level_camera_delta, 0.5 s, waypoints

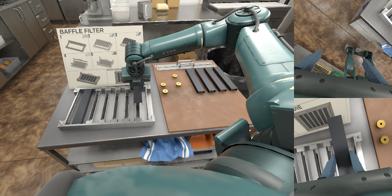R -46 404 466, -3 94 34, 100 0 9, 35. L -394 251 47, -1 100 0, 87 1 50, 110. Base. Head -30 46. Camera 490, 0 72 69, 100 0 0

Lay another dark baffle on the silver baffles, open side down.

R307508465500502500465 L500500500 B500500500
